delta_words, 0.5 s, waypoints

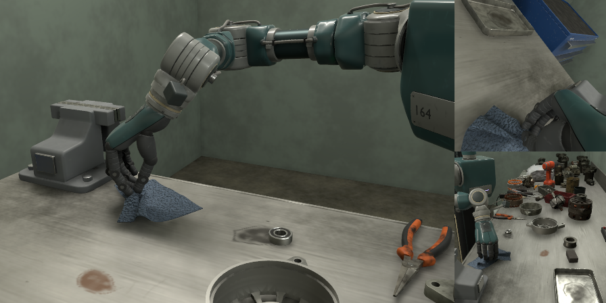R -152 299 669, 4 100 0, -100 4 -5, 0, tips 16 44 121, 21 57 125, 4 55 124, -13 53 121, -27 55 109. Camera 327, 0 33 94, 100 0 0

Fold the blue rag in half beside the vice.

R up 10 near 3 ccw 9 tipleft 1t500510496i499489496m500498499r500499500l500500500
